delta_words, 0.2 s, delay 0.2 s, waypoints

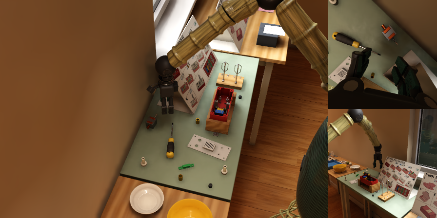R -33 1259 1165, -1 100 0, -9 0 100, 65. Base. Camera 1393, -3 74 67, 100 4 0

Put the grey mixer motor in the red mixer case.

R left 74 down 40 cw 26 B500500500
